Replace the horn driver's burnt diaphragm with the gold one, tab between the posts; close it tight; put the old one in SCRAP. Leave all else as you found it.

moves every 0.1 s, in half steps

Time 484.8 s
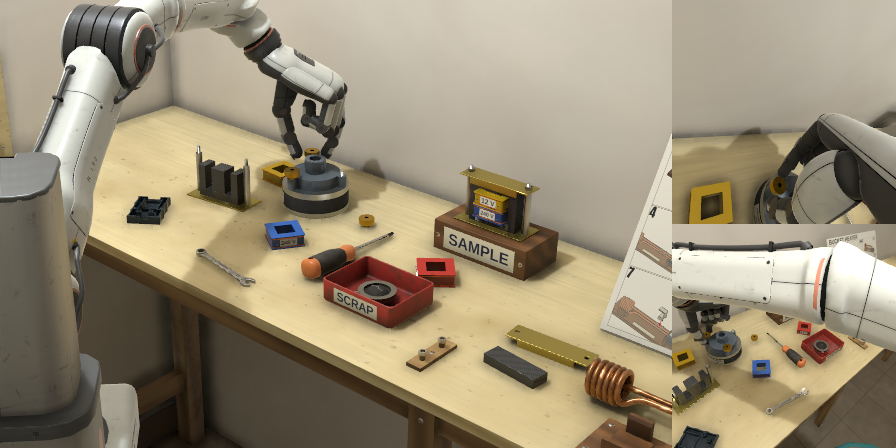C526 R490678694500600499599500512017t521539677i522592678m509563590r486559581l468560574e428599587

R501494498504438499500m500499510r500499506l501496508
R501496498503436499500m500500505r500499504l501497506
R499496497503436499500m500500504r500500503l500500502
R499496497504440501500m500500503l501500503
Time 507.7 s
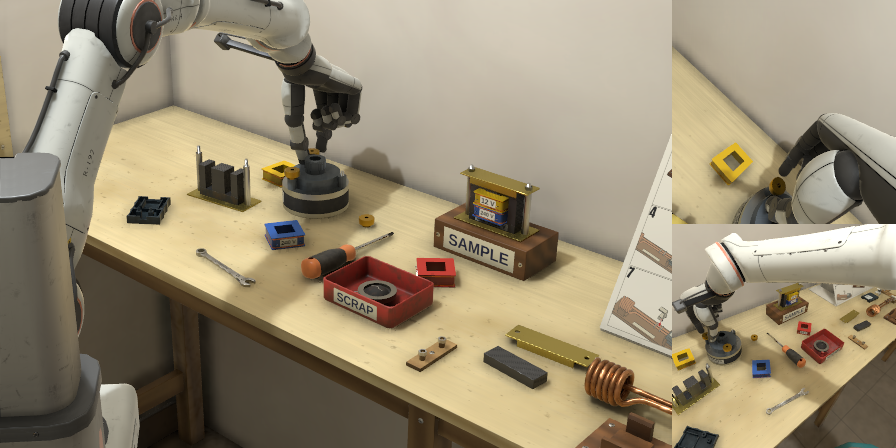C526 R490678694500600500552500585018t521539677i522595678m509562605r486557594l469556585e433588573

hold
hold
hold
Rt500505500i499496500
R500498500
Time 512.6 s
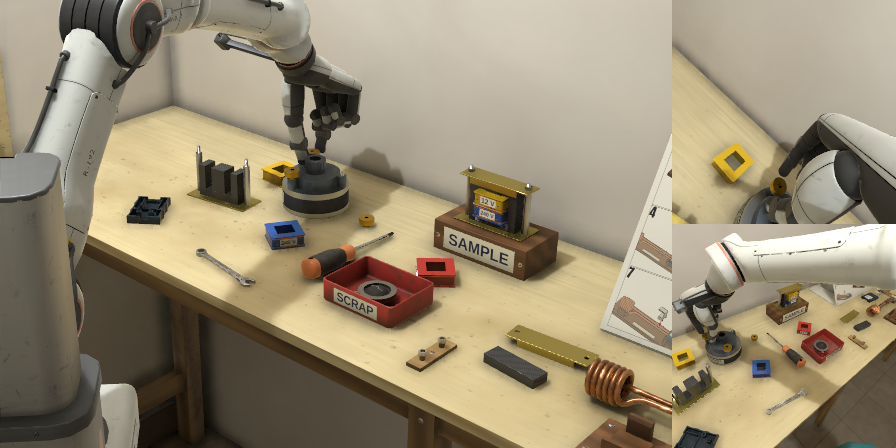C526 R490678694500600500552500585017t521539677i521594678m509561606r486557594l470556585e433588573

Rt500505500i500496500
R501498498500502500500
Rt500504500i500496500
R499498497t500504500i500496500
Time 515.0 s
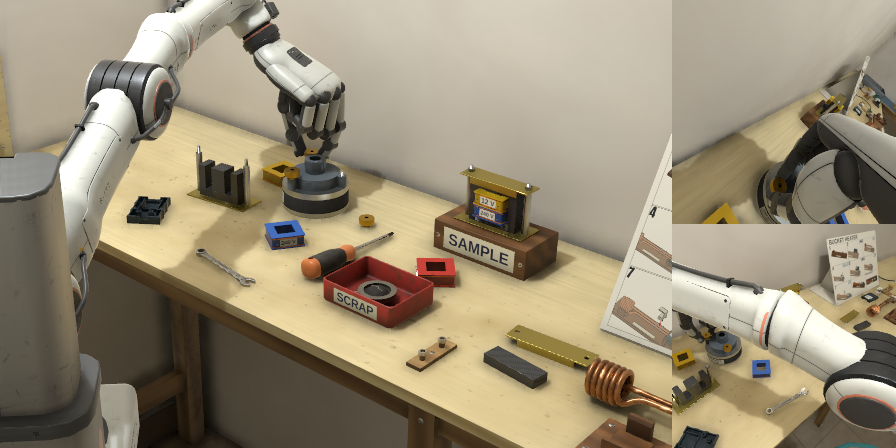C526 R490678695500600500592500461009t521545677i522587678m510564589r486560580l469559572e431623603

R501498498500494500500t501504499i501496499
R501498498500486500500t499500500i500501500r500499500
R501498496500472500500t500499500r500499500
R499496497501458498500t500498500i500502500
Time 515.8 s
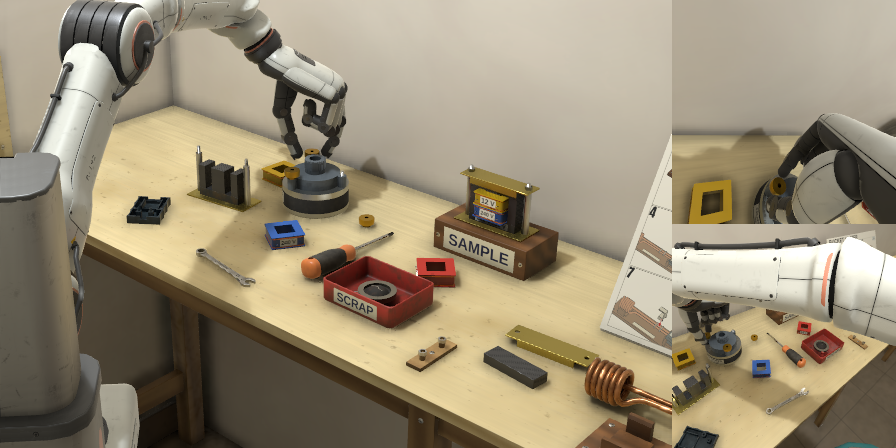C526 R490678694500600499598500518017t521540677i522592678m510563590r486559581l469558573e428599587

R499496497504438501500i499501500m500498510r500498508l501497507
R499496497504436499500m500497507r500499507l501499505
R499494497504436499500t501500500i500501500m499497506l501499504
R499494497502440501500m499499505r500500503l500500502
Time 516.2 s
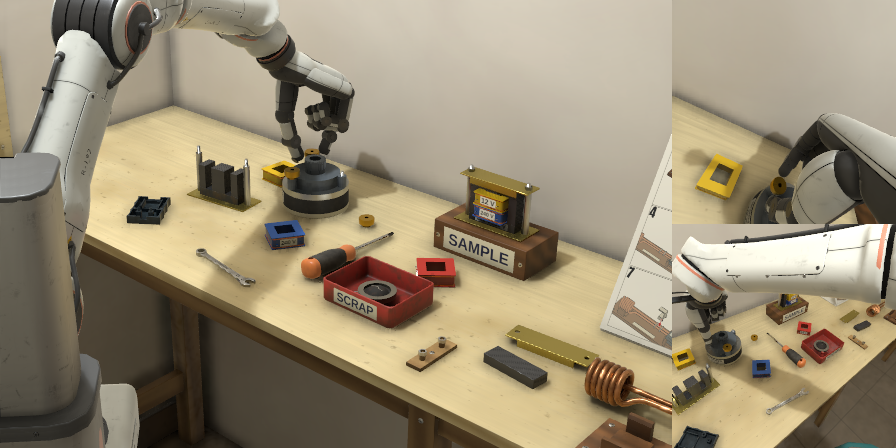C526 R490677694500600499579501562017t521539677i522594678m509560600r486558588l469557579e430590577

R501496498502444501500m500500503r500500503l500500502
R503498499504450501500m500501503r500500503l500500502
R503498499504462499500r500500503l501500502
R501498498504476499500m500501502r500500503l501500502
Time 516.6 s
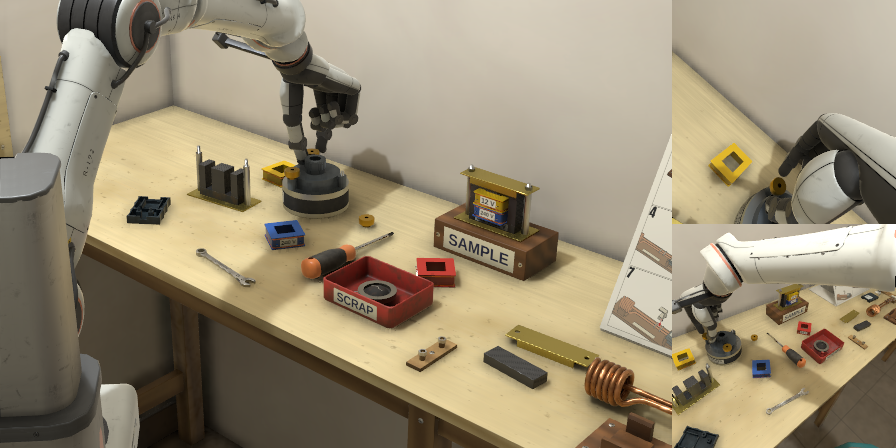C526 R490678694501600500554500584017t521539677i522594678m509560603r486557592l469556582e433588573

Rm500501502l501500502
Rl500500502
Rm499501502l500499502
hold
Rt500506500i500496500
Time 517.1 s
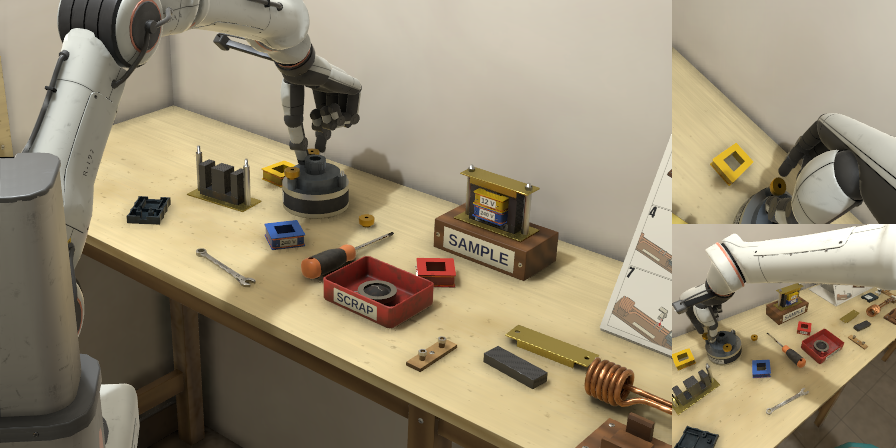C526 R490678694500600501552499585018t521539677i522594678m509561605r486557594l469555585e433588572

R501498498499500502500
hold
R499498497500502500500t500505500i500496500
Rt500500499i500496500
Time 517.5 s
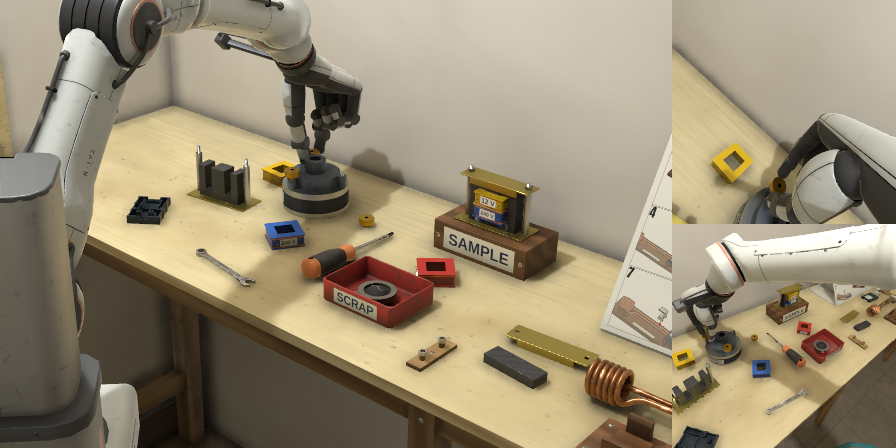C526 R490678694499600500553500585009t521545677i522590678m509561605r486557594l469555585e433588573

R498498499500502500500t500499500i500496500
R500498500500510500500t500503499i500498499
R499500497500524500500t500509498i500494498m500500498r500500498l501500498
R497500497500538500500t501514497i501491497m500500495r500500496l501501496
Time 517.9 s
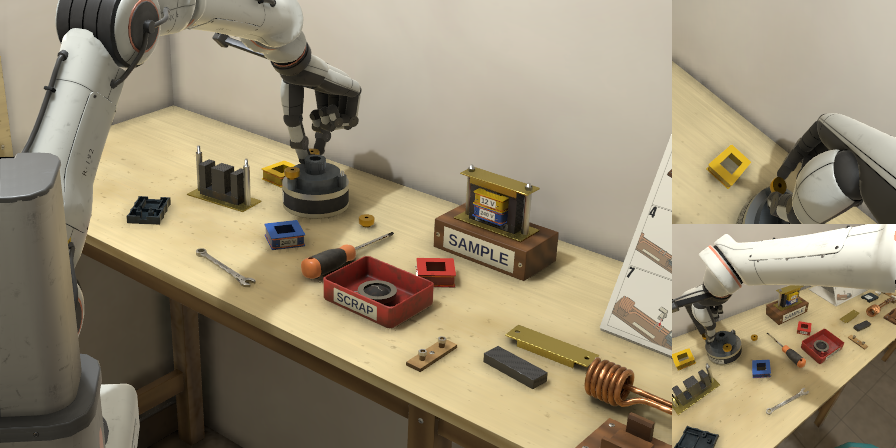C526 R490678694499600500564500577008t520546676i522588678m509562604r486557593l470555584e432588573

R499498497498550499500t502514497i501489497r500500496
R499498497498558499500m500500495r500500496l501501496
R500498500498568499500m500500496r500500496l501501497
R500498500498576499500t502511497m500500496r500500496l501501497
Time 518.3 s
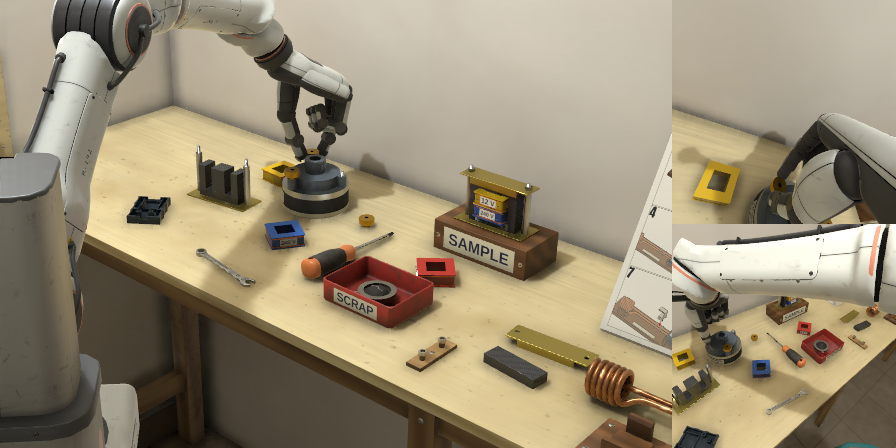C526 R490678694499600501592501540007t520546677i522588678m509562598r486557587l470557579e429591578

R501500498498578499500m500500496r500501496l500501497
R501500498498576499500t503512496m500500496r500501496l500501497
R501500498496570499500m500500496r499501496l500501497
R501500498496560499500m500500496r499501496l500501497
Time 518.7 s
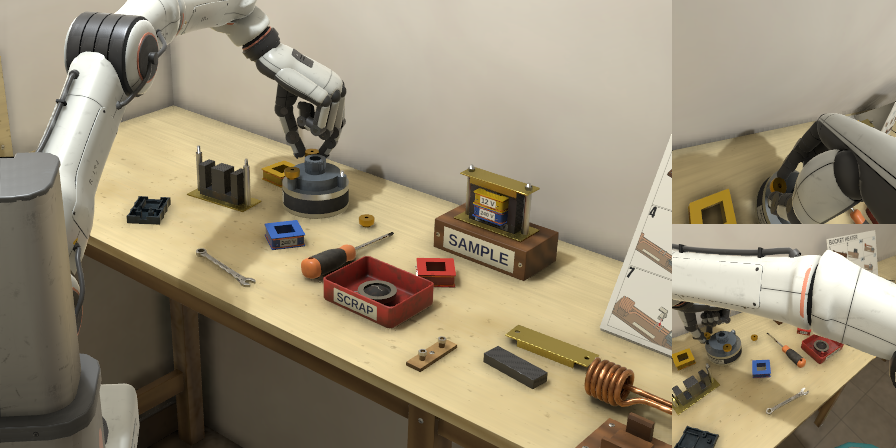C526 R490678694500600501599500486008t521546676i522587678m509562593r486558583l470558575e429604592

R501500498496550501500m500500496l500501497
R501498498497538501500
R499500497497526501500i501491497m500502498r500502499
R499500496498512499500
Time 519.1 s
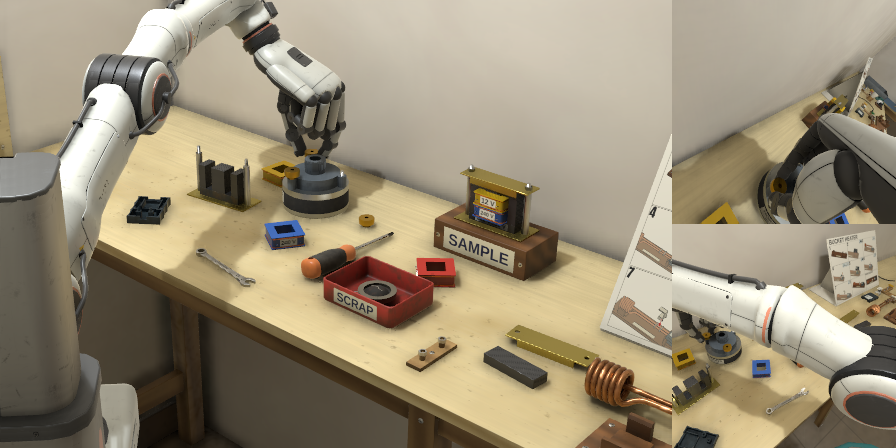C526 R490678695500600501592500462008t520546676i522587677m509563590r486560580l469559572e430621602

hold
hold
hold
R501498498499494502500t502508498i501494498
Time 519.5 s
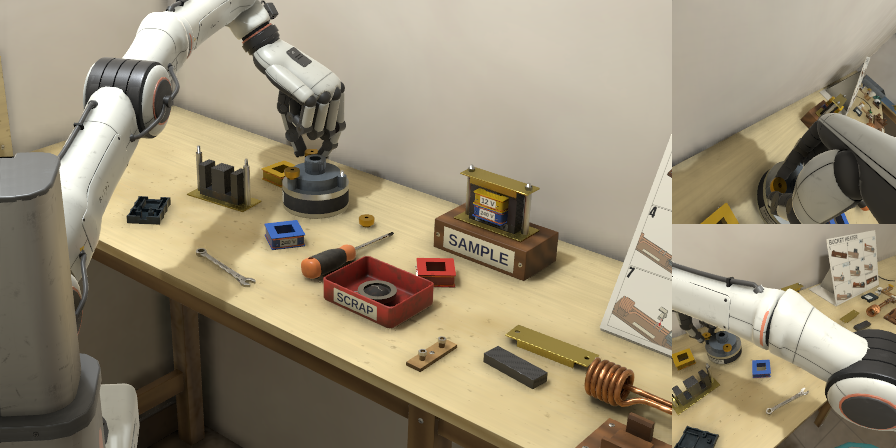C526 R490678695500600500592500462008t521546676i522587677m509564589r486560580l469559572e430622603

R501498498500484500500t500501500i500499500
R501496496500468500500t500499500i500501500
R499496497500456500500t500499500i500502500
R499496497502452501500t499499500i500502500
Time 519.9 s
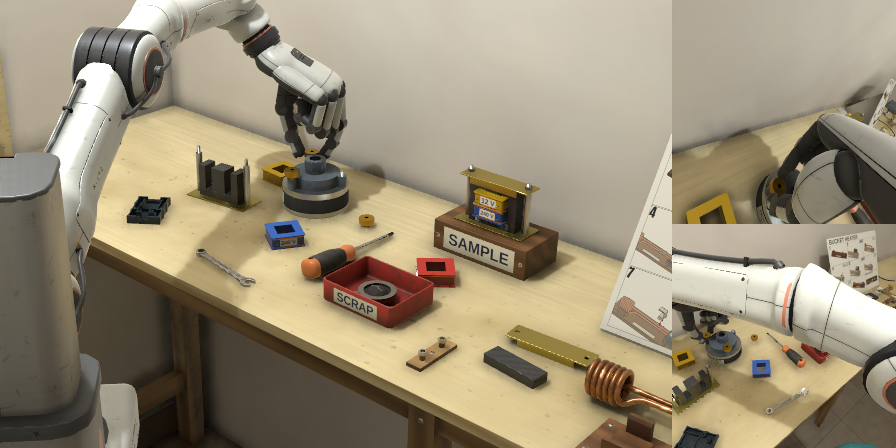C526 R490678694499600499599500487012t522543677i522589677m509564589r486560580l469559572e429610596

R499496497503446499500t499498499i500503500
R499494497504440499500t499497499i500503500
R499494497504436499500i500501500
R499494497504436499500t500498500i499501500m500501504r500498505l500499502
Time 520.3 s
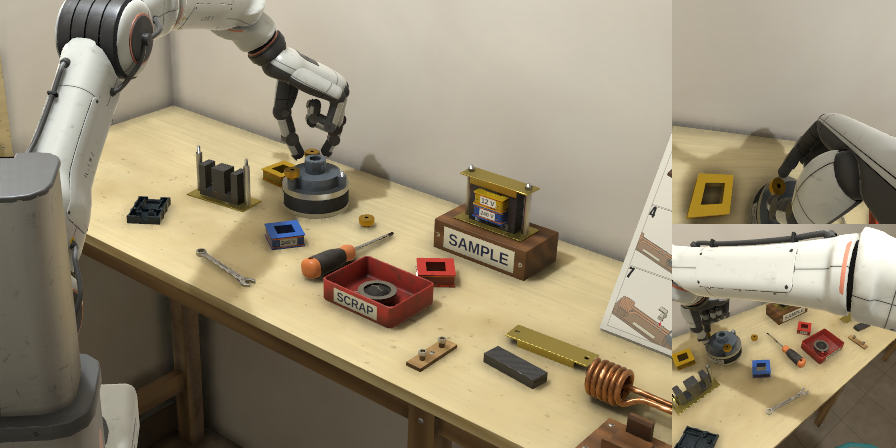C526 R490678694500600499595501532016t521540676i522592677m509564590r486560580l469559572e429595584

R498496499503436499500t500498501i499501501m500498509l501497508
R499496497502436501500i500502501m500499506r500496507l500498505
R499496497504440501500i500501500m500498509r500499508l501497505
R501494498504444501500t501500500m500499508l501498504
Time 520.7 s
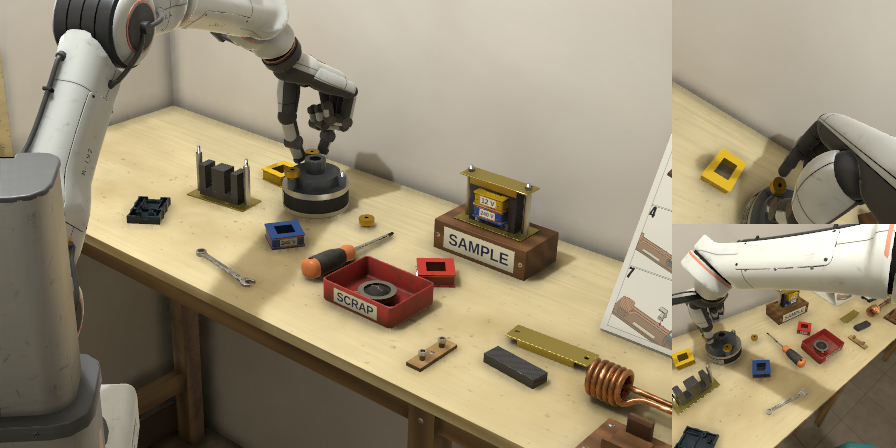C526 R490678694500600499570501571018t521539677i522594678m509562599r486557590l469555579e431589575

R501496498504452499500r500501505
R503498499504464499500r500500503l501500503
R501500498502480501500m499501502
Rl500501502
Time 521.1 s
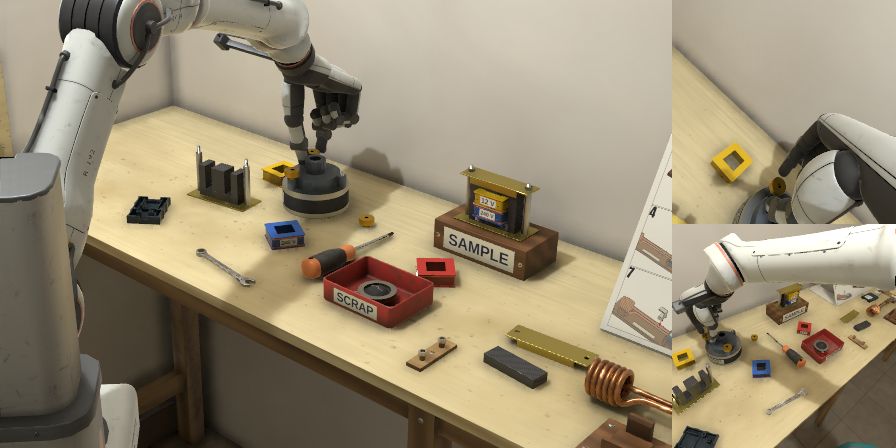C526 R490678694501600500552500585018t521539677i522594678m509562605r486557594l470555583e433588573

hold
Rm500500501
Rt500501500
Rt500505500i500496500
hold
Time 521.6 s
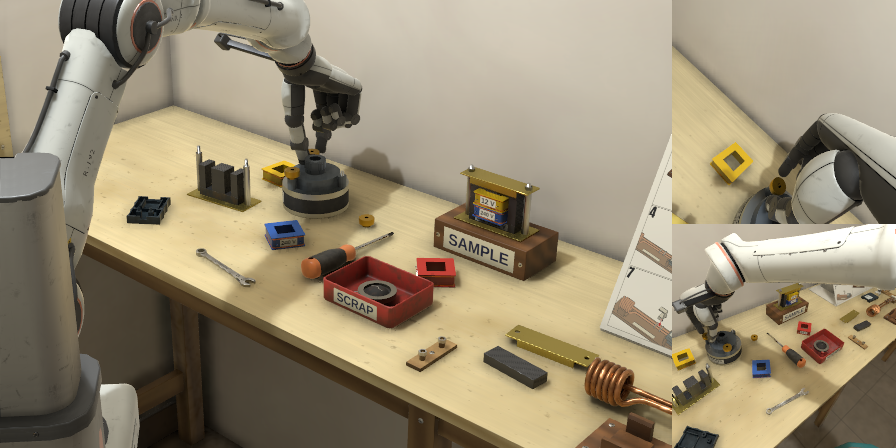C526 R490678694500600500552500585014t521542677i522593678m509562605r486557594l470555584e433588573

Rt500505500i500496500
R499498497500502500500t500504500i500496500
Rt500499500i500496500
R498498499500502500500i500495500
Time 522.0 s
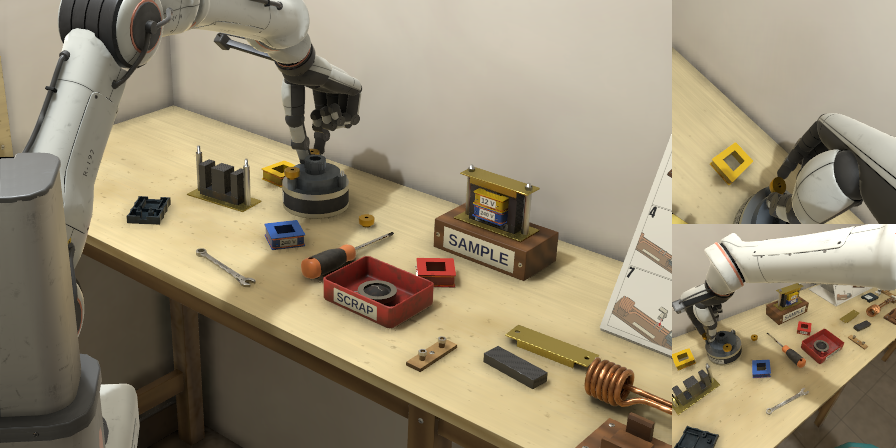C526 R490678694500600500553500585011t521543677i522589678m509562606r486557594l470555584e433588573

R498498499500512500500t500503499i500497499
R499498497499528502500t501509498i501493498m500500497r500501497l500500498
R497498497499542502500t501514497i501490497m500499495r500500496l501501496
R499498497500552500500i502488496m500499495r500500496
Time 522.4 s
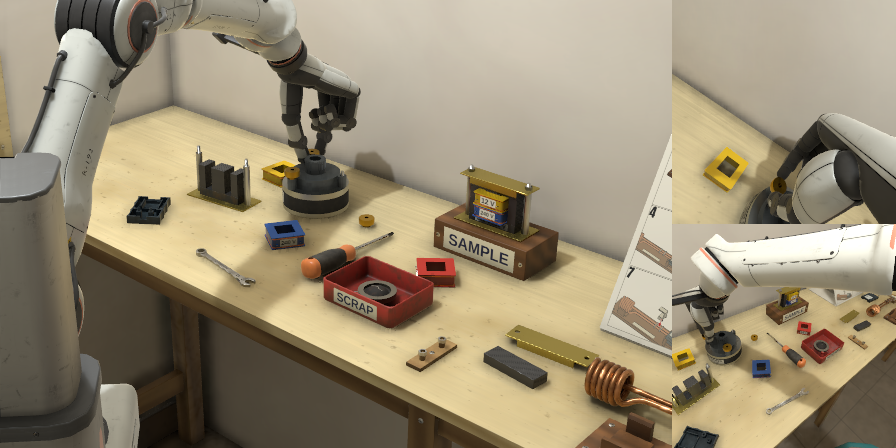C526 R490678694498600500572501569007t520546676i522588678m509561602r486557591l470556581e431588574

R499498497499560497500t502512497m500500495r500500496l501501496
R499498497498568499500i502488496m500500495r500500496l501501497
R499498497498578499500m500500496r500500496l501501497
R499498497498580499500m500500496r499501496l500501497
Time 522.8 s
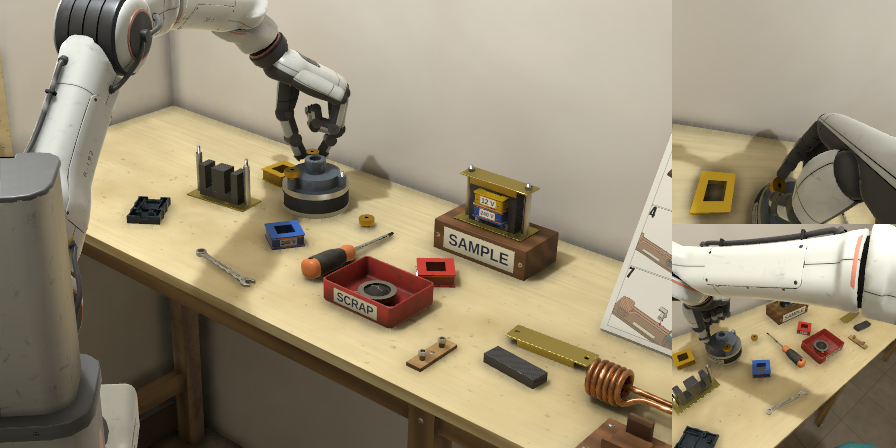C526 R490678694499600501597501523007t520546676i523587678m509562597r486557586l470557577e429594582

R498498499496576499500t503512497m500500496r499501496l500501497
R500498500496568499500
R501498498496560499500i501489497m500500496r500501496l500501497
R501498498498548499500
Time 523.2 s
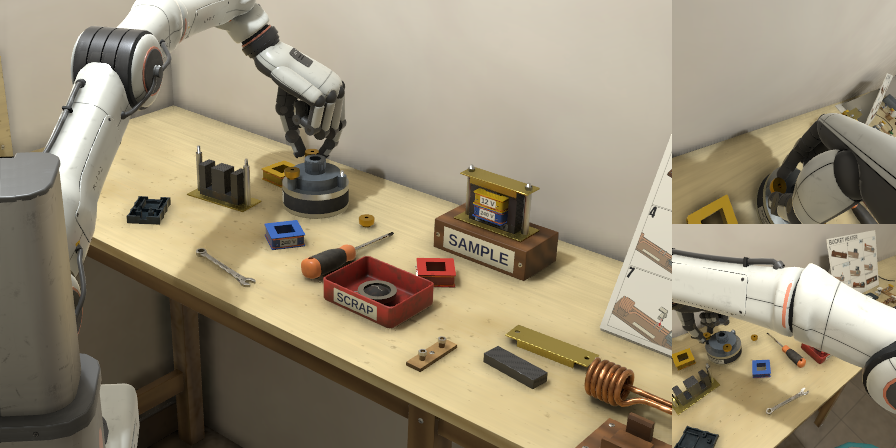C526 R490678695500600501597500474008t520546676i523587678m509562592r486558581l469559574e429610596

R501498498497536501500m500501497r500502498l500501498
R499498496497522501500
R499500496498510499500t504512497m500502498r499502499
hold
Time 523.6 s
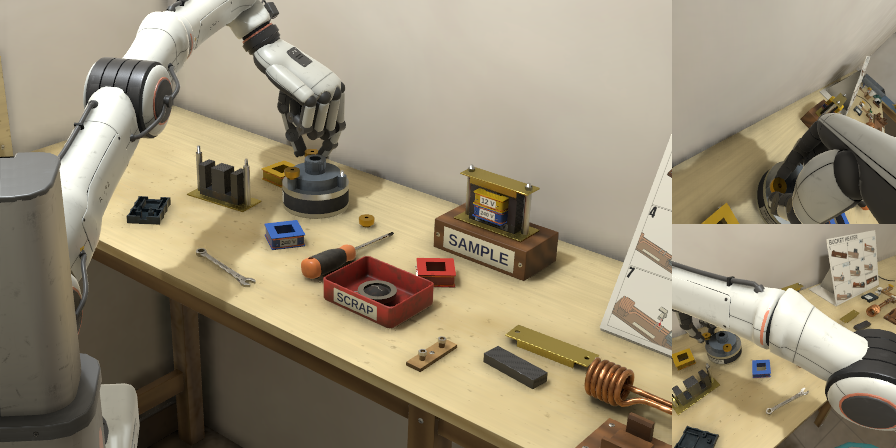C526 R490678694500600500592500461009t521546676i522587678m509563589r486560580l469560573e430622603

hold
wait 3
R501500496
hold
hold
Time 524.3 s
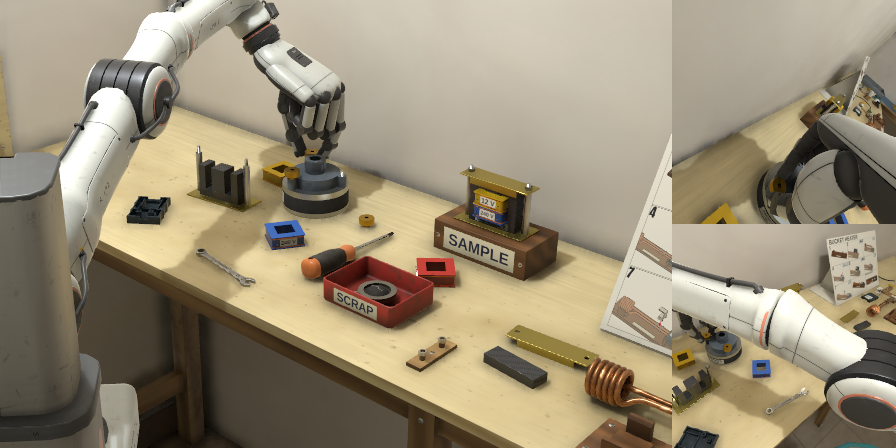C526 R490678694500600500592500461009t521545677i522587678m509564589r485560580l469560573e431623603

R501498498500492500500t502510498i501492498
R501498498500482500500t501503499i500497499
R501498496500470500500t500499500i500501500
R501496498502458501500t500499500
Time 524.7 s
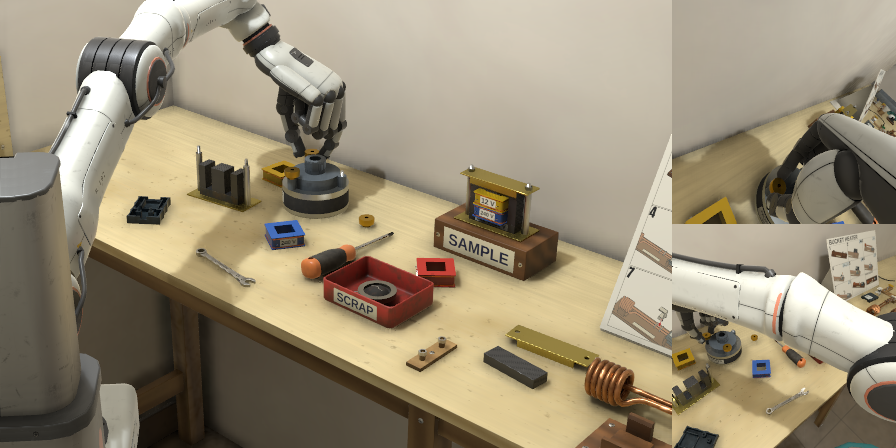C526 R491678694499600499597500478012t522543677i522588678m509564589r485560580l469560573e430614598

R499496497503450499500t499499500i500502500
R499496497503446499500t499499500i500503500
R499494497503440499500t499496499i499504500m500499502r500499502l500499502
R499494497504438499500i499504500m500500503r500498506l500500504
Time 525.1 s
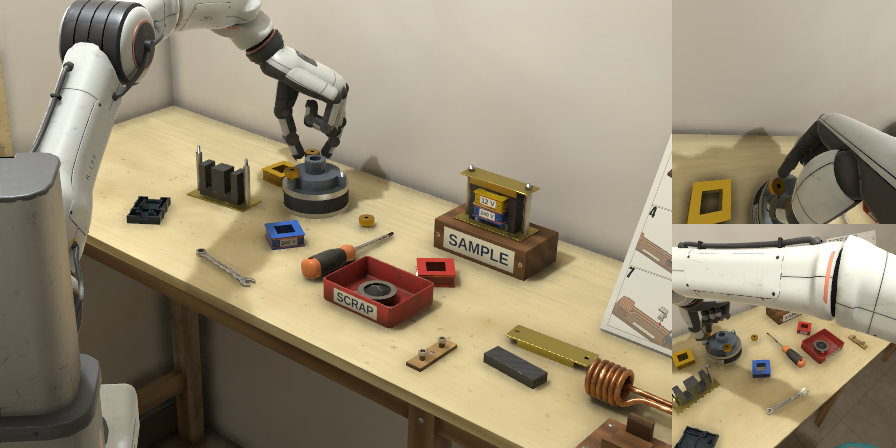C526 R491678694500600499598500520016t521540677i522591678m509563590r486560581l469559574e429598587

R499494497504436499500t500497500m500498510r500498505l500498505
R499496497503436499500i500502500m500499506r500498509l501497508
R499496497502436501500m500499510
R499496497504440501500m499500507r500499506l501500504
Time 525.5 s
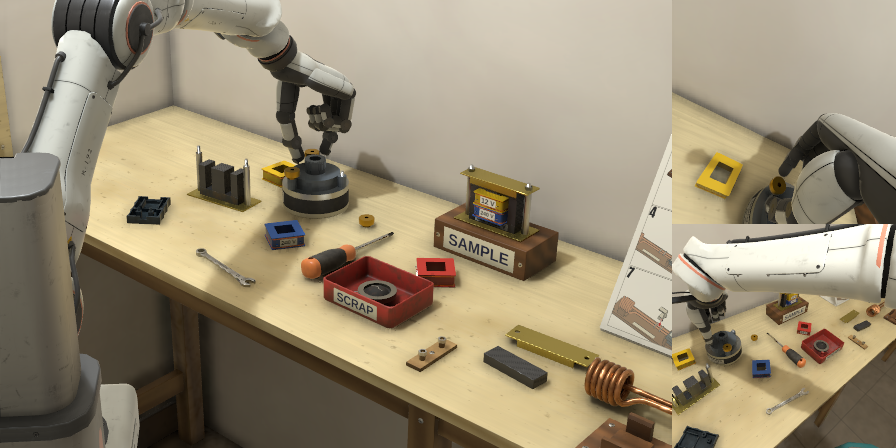C526 R490678694500600498577501564019t521538677i522594678m509562600r486557591l469556582e430590577

R501494498504444501500t500501500m499500507r500500503l501500502
R501496498504454501500r500500502l501500502
R503498499504464499500m500500502
R501500498504478501500r500500501l500499501
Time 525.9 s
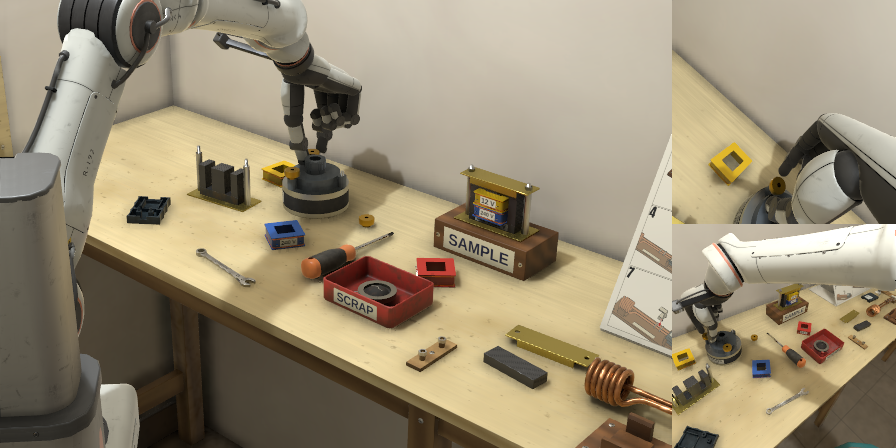C526 R490678694500600500553500585018t521539677i522595678m509561604r486557593l470556584e433588573

hold
R498498499502500501500
R498496499m500501501l501500500
R498496499500500500500
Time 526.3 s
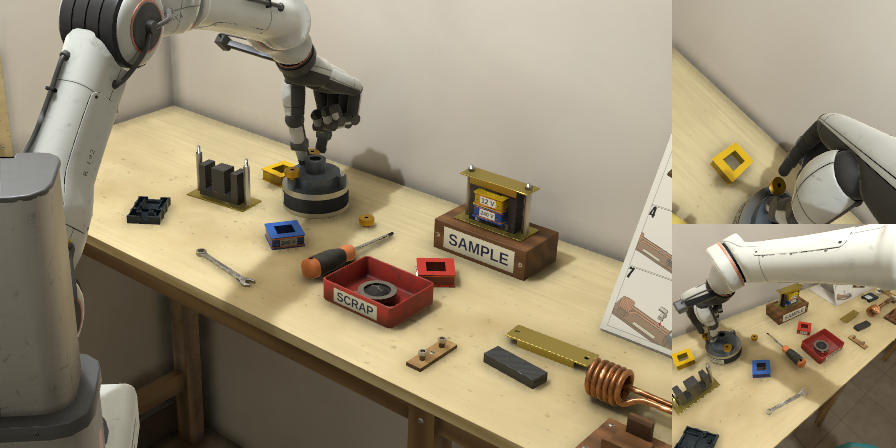C526 R490678694500600500552500585018t521539677i522595678m509562605r486557594l470555584e433588573

hold
Rt500502500i499500500
Rt500506500i499496500
R499498497i500496500
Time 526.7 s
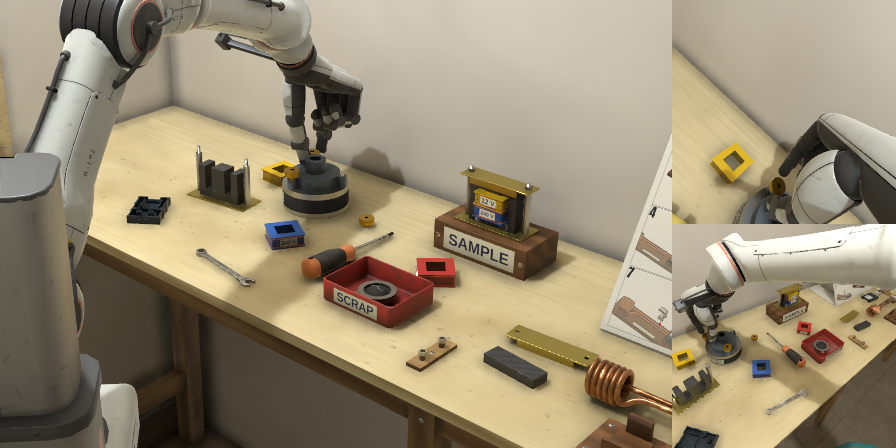C526 R490678694500600500552500585014t521543677i521593678m509562605r486557594l470555584e433588573

R499498497500502500500t500505500i500495500
Rt500505500i500495500
R499498497500502500500t500499500
R499498497500502500500i500495500
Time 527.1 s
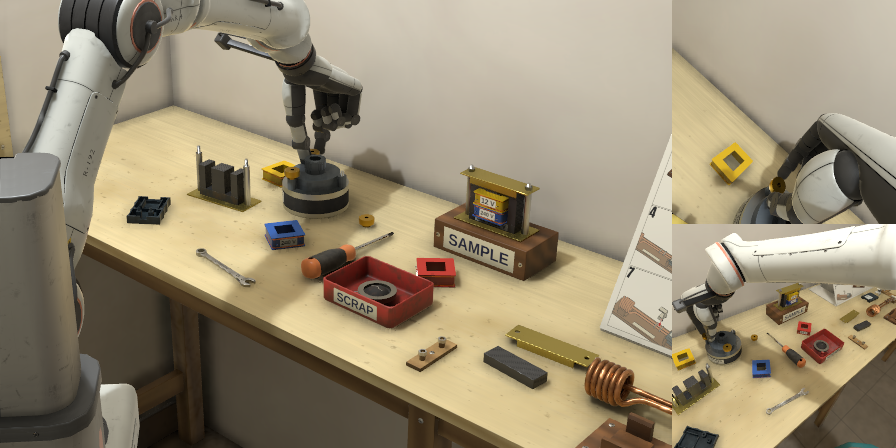C526 R490678694500600500553500585010t521544677i522589678m509562606r486557594l470555584e433588573

R498498499500512500500t500505499i500497499
R498500499500528500500t501510498i501493498m500500496r500501497l500500498
R499500497500542500500t502515496i502489496r500500496l501500496
R499498497500552500500i502488496m500500495r500500496
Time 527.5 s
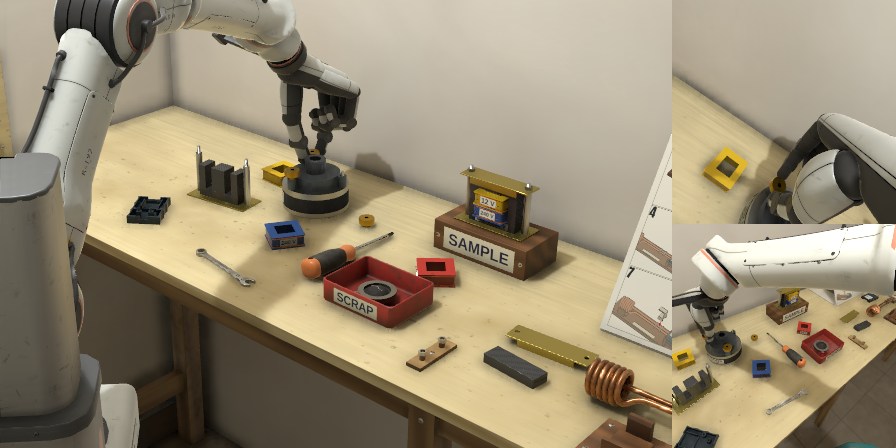C526 R490678694499600501572500569008t521546677i522588678m509562602r486557591l470556582e431588574

R499498497498560499500t502514496m500500495r500500496l501501496
R498498499498568499500r500500496l501501496
R500498500498578499500m500500496r500501496
R501498498498580499500m500500496r500501496l500501497
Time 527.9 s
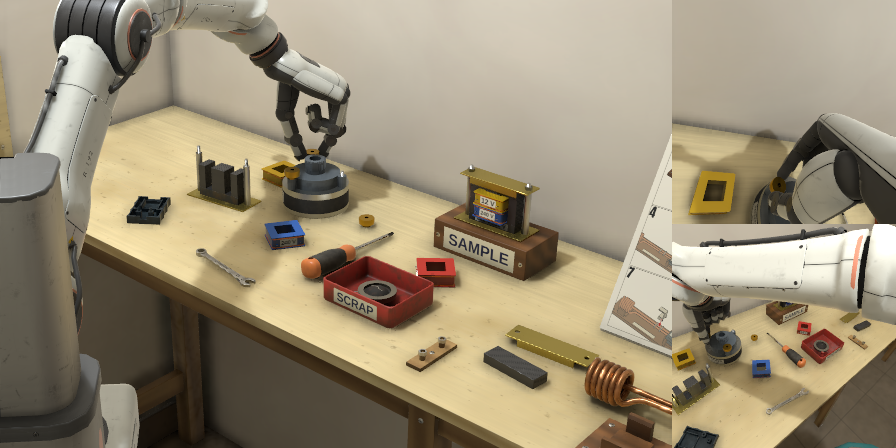C526 R490678694499600501597501523008t521546677i522587678m509563597r486557586l470557577e429594582

R501500498496576499500m500500496r500501496l500501497
R501498498496568499500m500500496r500501496l500501497
R501498498496560499500m500500496r500501497l500501497
R501500498497548501500
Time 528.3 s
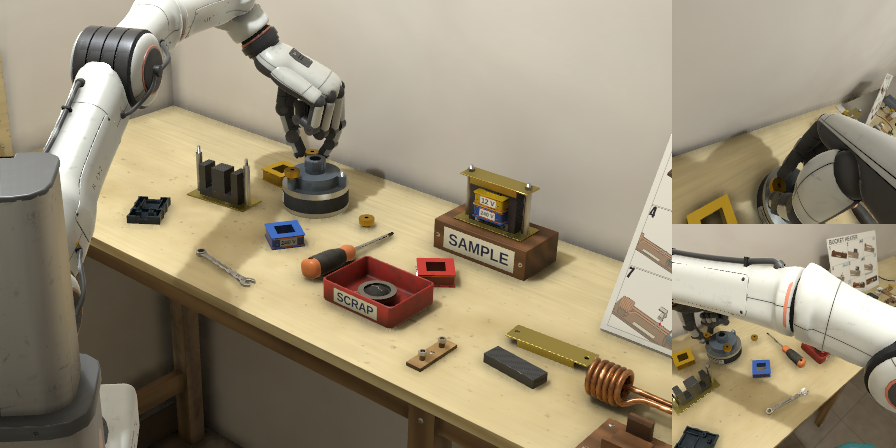C526 R490678694500600501597500474008t520546677i522587678m509563592r486558581l469558573e429609596

R501500498497538501500t503514496m500501497r499502498l500501498
R501498496498524499500
hold
Rm500500499r500502499
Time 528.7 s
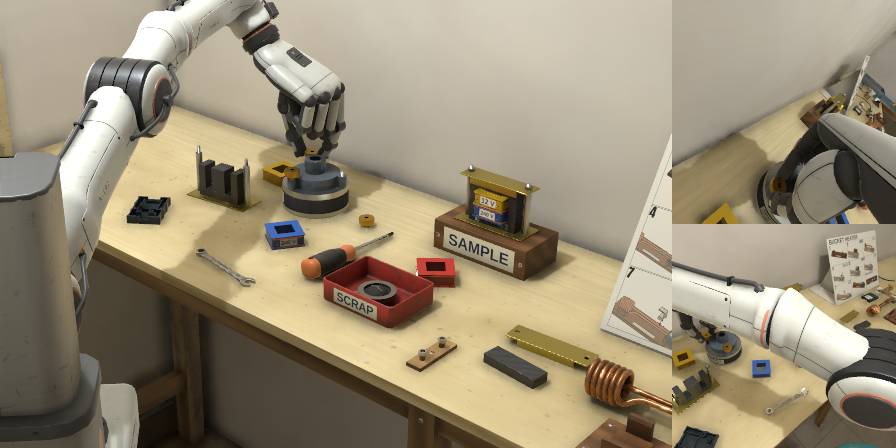C526 R490678694500600501592500461008t521546677i522587677m509564590r486560580l469559572e430622602

hold
hold
R503498499500494500500t501506499i500495499r499500500
R503498499500488500500t499500500i500501500r500499500
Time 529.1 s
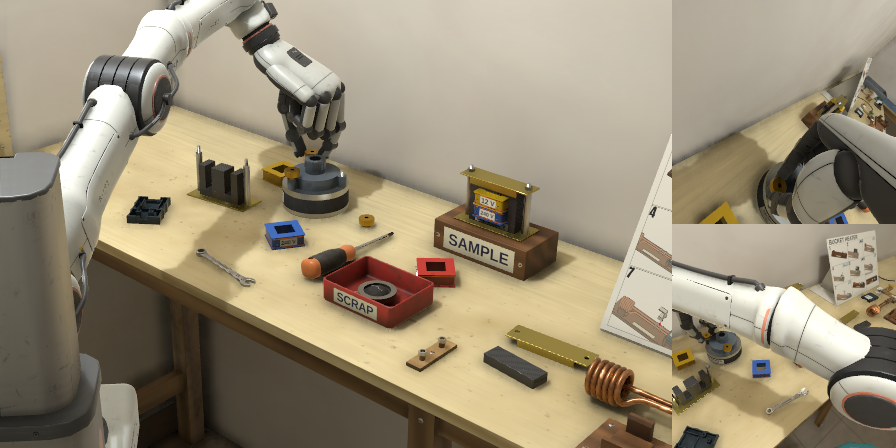C526 R490678694500600500593500464009t521545677i522587678m509564589r486561580l469559572e430621602

R501498496500476500500t500499500
R501498498500462500500t500499500i500502500
R501496498502452501500t500499500i500502500
R499494497503446499500t500498499i500504500
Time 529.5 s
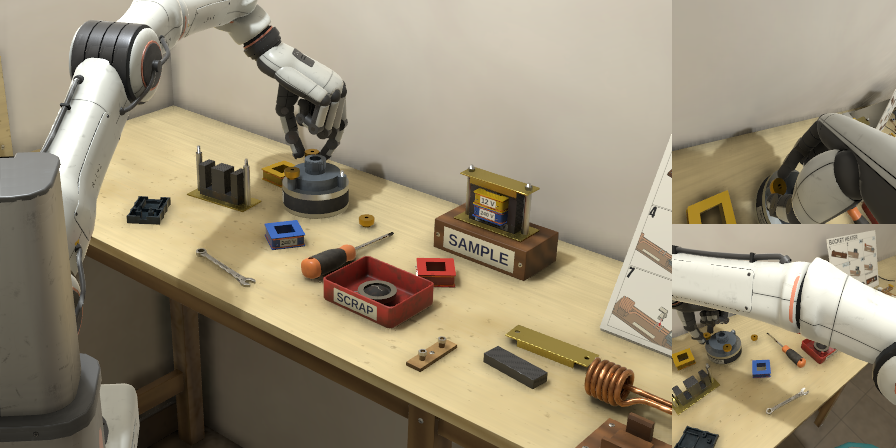C526 R491678694499600499600501493013t521542677i522590678m509564589r486560580l469559572e429607594

R497494495503442499500t500495499m500501505r500497504l500500504
R497494497503438499500t500495499i499503500m500499506r500497509l500498505
R499496497503436499500t500497500m499498511r500499507l501497509
R499496497504436501500m499499507r500499504l501499505
